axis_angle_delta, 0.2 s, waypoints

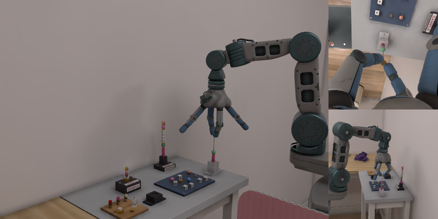R 533 58 159, 0 0 -100, 73 -68 0, 9, tips 0 -13 157, 121 0 141, 0 15 157, -121 0 141. Camera -74 1249 521, 56 -80 -21, -82 -57 1

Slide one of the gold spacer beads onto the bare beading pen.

position: 0.0 0.0 -2.6; gripper: 0.5; thumb: 0.0 0.1 -0.1; index: 0.1 0.0 -0.1; middle: 0.0 -0.2 -0.1; ring: -0.1 0.0 -0.1
